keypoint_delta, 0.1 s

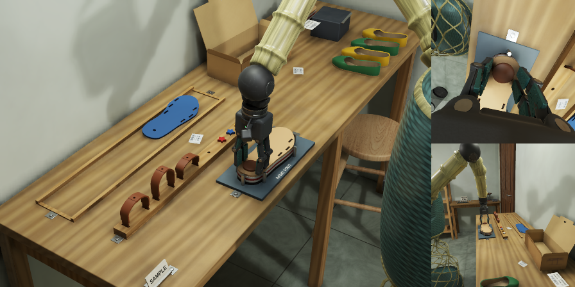R 96 1017 1357, -1 100 0, -83 -1 55, 51. Base. Camera 1080, 0 58 82, 100 0 0

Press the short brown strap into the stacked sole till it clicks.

R500492500 B500500500
